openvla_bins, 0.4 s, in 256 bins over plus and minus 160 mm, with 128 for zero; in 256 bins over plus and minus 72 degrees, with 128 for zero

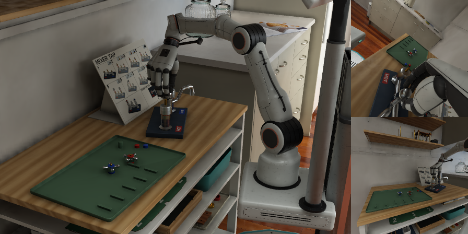R -34 -100 2025, 0 92 39, -43 35 -83, 25, tips 21 40 177, 34 88 178, 9 84 179, -14 57 94, -30 55 85. Base. Camera 857, 1 -92 -40

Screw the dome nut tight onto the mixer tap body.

129 128 129 128 181 151 12 130 143 124 127 119 126 127 126 125 128 128 124 129 129 124 128 128 128
